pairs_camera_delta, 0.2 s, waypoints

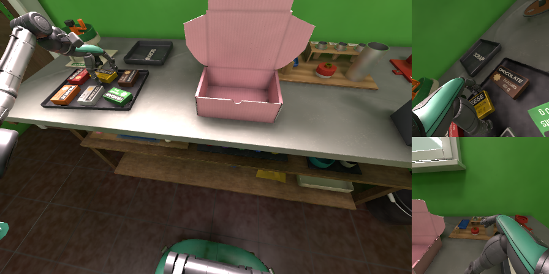R 434 -130 256, -52 5 85, 39 -87 29, 96, tips 15 -12 123, 23 106 124, 6 106 125, -10 40 66, -21 39 60. L -379 -235 614, 3 60 80, -34 76 -55, 66, tips 15 -7 124, 23 -87 126, 6 -87 125, -10 -40 66, -22 -39 60. Base. Head 10 41. Camera 362, -4 -59 -80

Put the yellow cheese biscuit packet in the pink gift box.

R: position x=+0 y=+0 z=+0 thumb thumb_x=+0 thumb_y=+0 thumb_z=+0 index index_x=-1 index_y=+0 index_z=+0 middle middle_x=-1 middle_y=+0 middle_z=+0 ring ring_x=+0 ring_y=+0 ring_z=+0 little little_x=+0 little_y=+0 little_z=+0 | L: position x=+0 y=+0 z=+0 grip=-10 thumb thumb_x=+0 thumb_y=-5 thumb_z=+0 index index_x=+0 index_y=+4 index_z=+0 middle middle_x=+0 middle_y=+5 middle_z=+0 ring ring_x=+0 ring_y=+0 ring_z=+0 little little_x=+0 little_y=+0 little_z=+0 | base forward=+0 left=+0 turn_left=+0.0
